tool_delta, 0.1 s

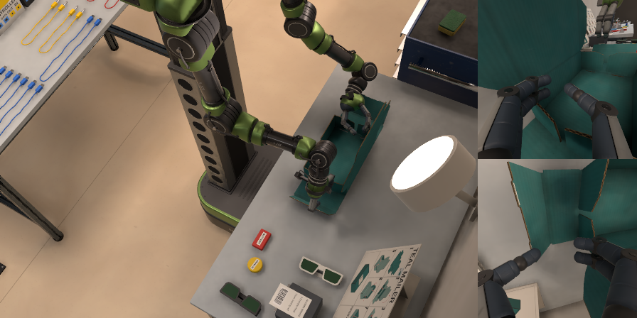R 78 1726 815, 15 98 14, 49 -19 85, 45, tips 0 -32 130, 12 30 131, -12 31 131. L 231 1746 1084, 13 14 -98, -97 23 -9, 20, tips 0 19 146, 12 -18 146, -12 -18 146. Base. Camera 1832, -10 86 49, 99 12 0

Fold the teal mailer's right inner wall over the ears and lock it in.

R500461508500501500499t500500500i500500500m500500501 L497504499501501500499t500500499i500500500m500501500 B500500500
